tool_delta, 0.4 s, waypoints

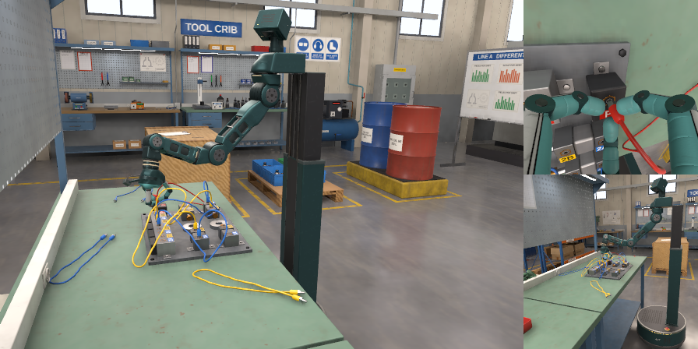R -404 493 1502, 4 94 35, 16 -35 92, 17, tips 0 -16 136, 14 8 137, -15 8 137. Base. Camera 1414, 1 24 97, 100 -2 0

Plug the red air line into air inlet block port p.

R499503503541498500500t500500500i500500500m500499500
